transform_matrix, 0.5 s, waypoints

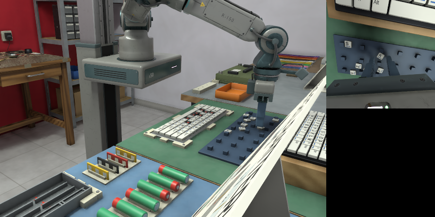R 609 -197 34, 0 1 -100, 14 -99 -1, 30. Base. Camera 712 -972 324, -45 83 -33, 88 48 1
matrix: 0.990 0.140 0.002 0.609 0.140 -0.990 0.009 -0.197 0.003 -0.008 -1.000 0.034; gripper: 0.030
base: 0.000 0.000 0.000

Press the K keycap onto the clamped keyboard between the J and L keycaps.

matrix: 0.990 0.139 0.004 0.610 0.139 -0.990 0.008 -0.197 0.005 -0.008 -1.000 0.025
